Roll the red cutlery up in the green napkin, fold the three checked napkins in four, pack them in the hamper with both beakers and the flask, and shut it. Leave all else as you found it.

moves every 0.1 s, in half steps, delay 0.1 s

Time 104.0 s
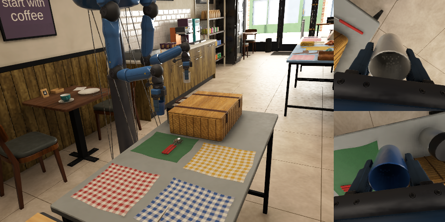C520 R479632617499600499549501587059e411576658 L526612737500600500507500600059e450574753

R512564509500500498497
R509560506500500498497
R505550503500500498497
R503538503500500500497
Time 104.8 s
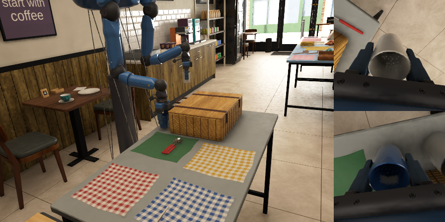C520 R481652618500600500549500587059e413576656 L526612737500600500507500600059e450574753

R500510500500500500497
R500502500500500500497
R500500500500500500497
R500498500500500500497
R500498500500500500497
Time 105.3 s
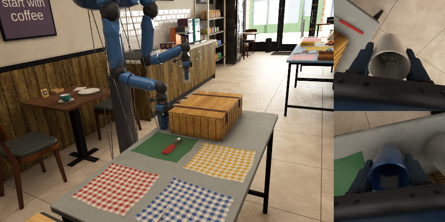C520 R481654618500600500549500587059e414576656 L526612737500600500507500600059e450574753

R500498500500500500519
hold
R500500500
hold
hold
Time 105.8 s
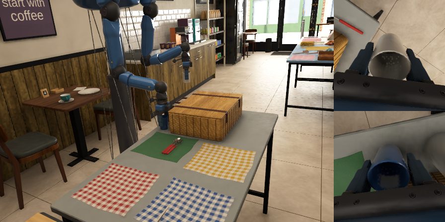C520 R481654618500600500549500587073e414576656 L526612737500600500507500600059e450574753

hold
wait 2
R498486500
R498470502
R500452502
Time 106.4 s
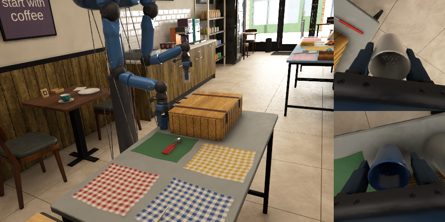C520 R481653618500600500549500587078e413576656 L526612737500600500507500600059e450574753

R500438500
R500428500
R501424504500498500497
R508426518500490500500
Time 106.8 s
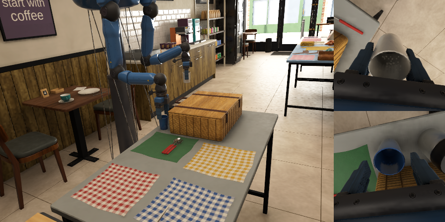C520 R481640618500600500549500587078e412576657 L526612737500600500507500600059e450574753

R516432532500480500497
R521452545500472500497
R523472554502468500497
R525486556502466500500 L500500500500500500497
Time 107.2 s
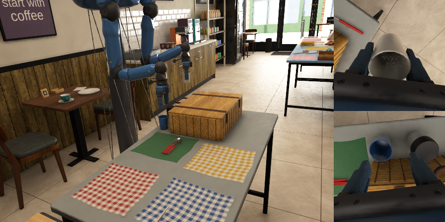C520 R484626625500600499536501593075e411576657 L526612737500600500507500600059e450574753

R525490556500466500497 L500500500500500500497
R525492556500466500500 L500498500500500500497
R525492556502466500500 L500498500500500500497
R525494556502466500500
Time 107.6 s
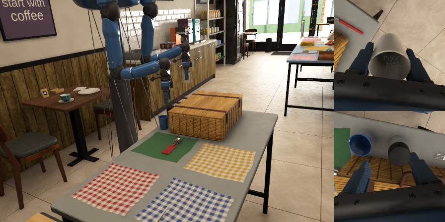C520 R490623637500600499511501599075e413576656 L526612737500600500507500600059e450574753

R525494556500468500497
R527494555500468500497 L500500500500500500497
R527494555500466500500 L500500500500500500497
R529496555500466498497 L500498500500500500497
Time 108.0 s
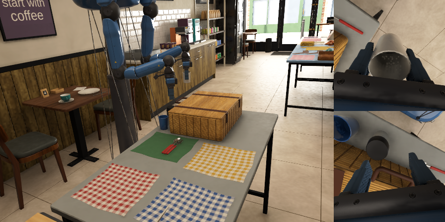C520 R495622650500600499485501599072e417576655 L526612737500600500507500600059e450574753

R530500553500466498497 L500498500500500500497
R532502552500466500497 L500498500500500500497
R532504552498468500500
R534506552498468498497 L500500500500500500497
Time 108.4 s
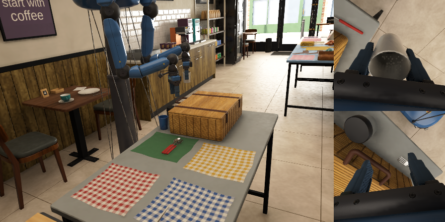C520 R502621662500600499460501591069e423575656 L526612737500600500507500600059e451574753

R534506552498466498497
R536506553498466498500
R536506553498466498500
R534506552500468498500
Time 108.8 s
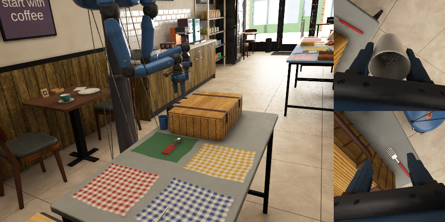C520 R510623674502600497438504578066e431574659 L526612737500600500507500600059e451574753

R534506552498468498497
R536510553498466498500
R536516551498466498497
R533534546498472498500
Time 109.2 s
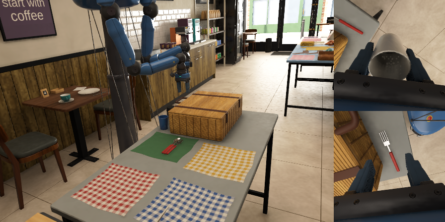C520 R518625685504600496420506559060e439572663 L526612737500600500507500600059e451574753

R529552539498478498497
R521564525500486498500 L500498500498500500497
R514568511500494500497 L500498500498500500497
R507566504 L498498500500500500500
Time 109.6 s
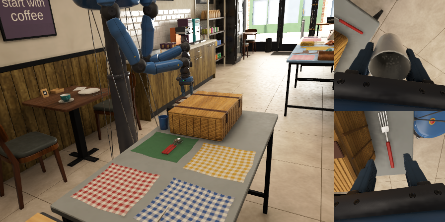C520 R525636694506600496411507544054e447569668 L526612737500600500507500600059e450574753

R506560501502500498497
R504544501 L500500500
R502528500500500498497 L500500500500500500497
R502514500
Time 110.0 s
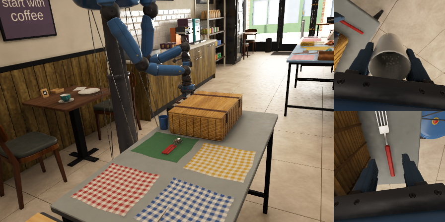C520 R526649694506600497410507544048e451567669 L526612737500600500507500600059e450574753

R500504500500500500497
hold
R498498500500500500497
hold
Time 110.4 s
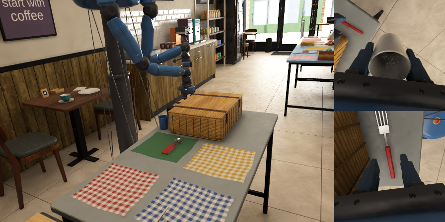C520 R526651694506600497410507544042e452567669 L526612737500600500507500600059e450574753

R500500500500500500497
hold
R500500500500500500497
R500508500
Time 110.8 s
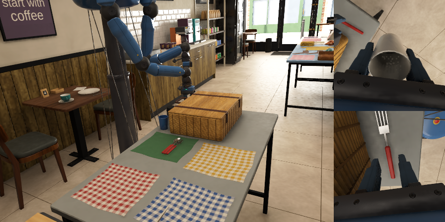C520 R526651694506600497410507544036e452567669 L526612737500600500507500600059e450574753

R500520498500502500496
R503530497
R503538497
R502536498
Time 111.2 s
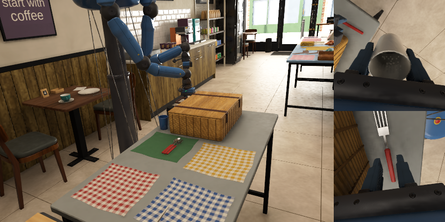C520 R527656694506600497411507544029e455565671 L526612737500600500507500600059e450574753

R502528498500502500500
R502516500
hold
hold
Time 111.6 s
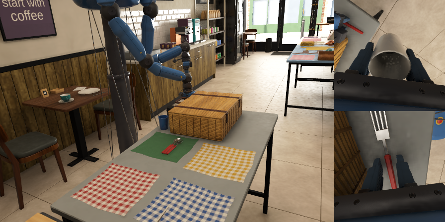C520 R527661694506600496411507545029e458563672 L526612737500600500507500600059e450574753

hold
R498500500500500500492
hold
R500498500
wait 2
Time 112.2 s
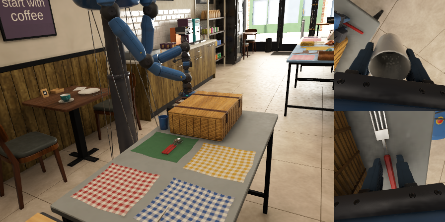C520 R527661694506600496411507545029e458563672 L526612737500600500507500600059e450574753

R500500500500500500492
hold
R500500500500500500495
hold
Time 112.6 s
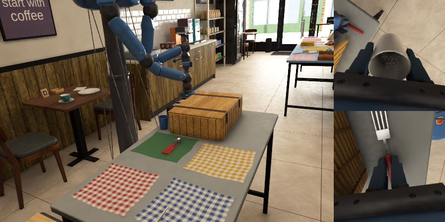C520 R527661694506600496411507545013e458563672 L526612737500600500507500600059e450574753

hold
hold
R500500500500500500496
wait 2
R498486500
R498470500
R498454500
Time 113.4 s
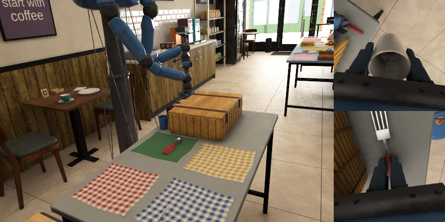C520 R527660694506600496411507545011e457564671 L526612737500600500507500600059e450574753

R498440502
R498430502
R498426502
R494426499
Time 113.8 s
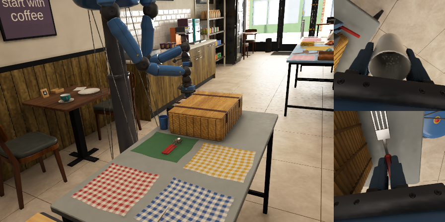C520 R526645694506600497411507545011e449568668 L526612737500600500507500600059e450574753

R493426494500504500500
R484432480502516502500
R475440464502526502500
R469456455502530502500
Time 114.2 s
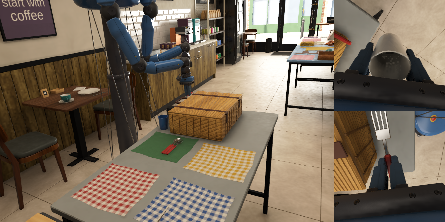C520 R524631692506600497414507550011e446570667 L526612737500600500507500600059e450574753

R468472450502532502500
R468482448502534502500
R470484451502534502500
R470484451502534502500
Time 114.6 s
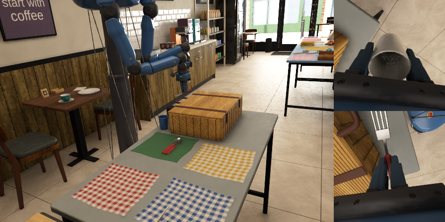C520 R517624682504600497428505569011e438572662 L526612737500600500507500600059e450574753

R468484450502532502500 L500500498
R468484450502532502500 L499502487500504500500
R470486451502534502500 L497504475500508500500
R472488451502534502500 L495508458500512500497
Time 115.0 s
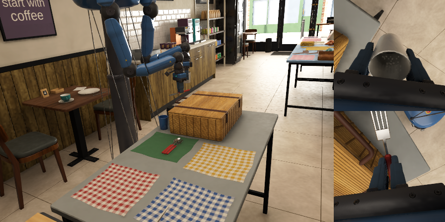C520 R510620669502600499451502587011e430574658 L526613735500600500510500600059e451574754

R473488451502532502500 L494512441500518500497
R477490454502532502500 L493516425500524500500
R480492457500534500500 L494518413500526500500
R482494457500534500500 L493520409498526500500
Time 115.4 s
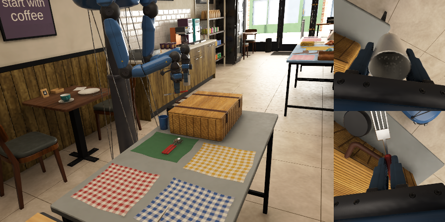C520 R505618660500600500471500596011e426575656 L525615723500600500522499598059e454575756

R484494458500534500500 L490522410498526502497
R486496458500532500500 L491528416498526502500
R486496458500532502500 L493536425500522500500
R488496461500534502500 L496548442500516500500
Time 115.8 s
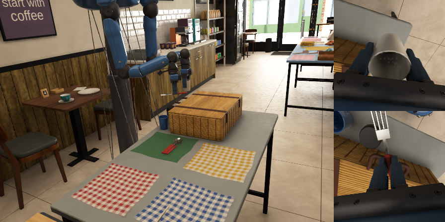C520 R501617649500600500500500600011e423575655 L523622701500600500543500590059e464576753

R490498461500534500500 L497556458498510500500
R490498461500532500500 L497562475
R490498461498532500500 L497562485
R488498461498534500500 L498560489
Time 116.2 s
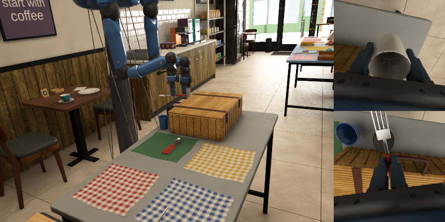C520 R499616641500600501523499597011e422575654 L522633693500600500548500587059e466576751

R488498461500534500500 L500556492
R490498461500532500500 L499546494
R490498461500532500500 L500536498
R490496461500534500500 L500530500
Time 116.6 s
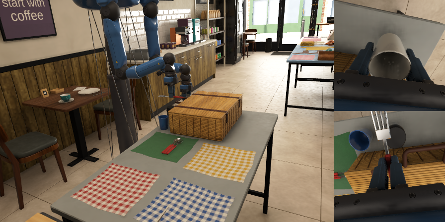C520 R496616633500600500547500588011e421575654 L522646691500600500548500588059e468576749

R490496461498534500500 L500528502
R490498461498532500500 L500524500
R488498461500532500500 L500520500
R488498459500534500500 L498512500
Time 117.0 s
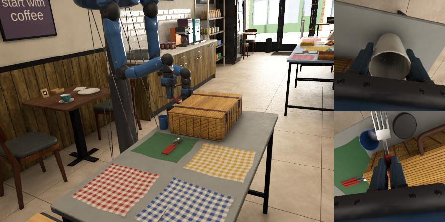C520 R494615624500600500568500574011e421575653 L522652691500600500548500588059e469576748

R490498459500534502500
R490498461500534502500 L500498500
R490498461500532500500
R490496461498532500500
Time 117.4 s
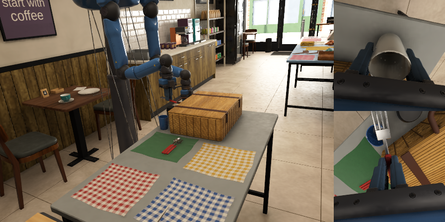C520 R491615615500600500585500553011e423575651 L522654691500600500548500588059e469576748

R488496461498534500500
R488498461500534500500
R489498463500532500500
R493498468500526500500
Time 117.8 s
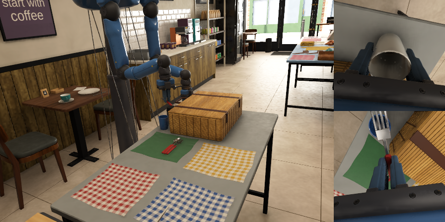C520 R489615606500600500595500530011e424575649 L522654691500600500548500588059e469576748

R493498474500522500500
R494498480500516500500
R497498487498510500500
R497498493498506500500
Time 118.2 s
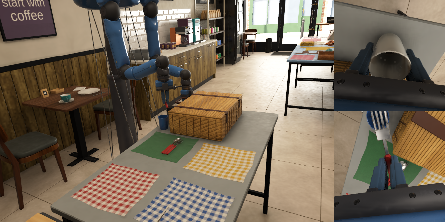C520 R487614600500600500599500513011e426575647 L522654691500600500548500588059e469576748

hold
hold
hold
L500500500500500500519
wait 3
